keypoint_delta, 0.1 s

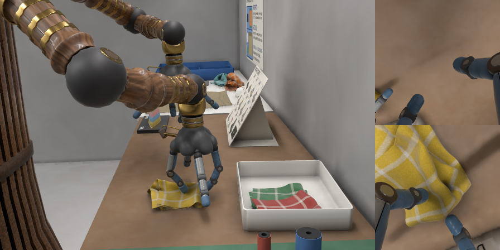R 3 483 1141, 1 100 1, 99 -1 17, 44, tips 0 -32 179, 146 0 157, 0 32 179, -143 0 160. L -52 348 1458, 0 100 0, -30 0 95, 70, tips 0 45 179, 144 0 159, 0 -45 179, -146 0 158. Base. Camera 522, -1 26 97, 100 4 0

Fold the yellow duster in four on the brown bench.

R501499501505499500496499498t500500500i501500500m500500500r495500496 L500500500499500504501500496t500500500i503500497m500501500r501500500 B500500500
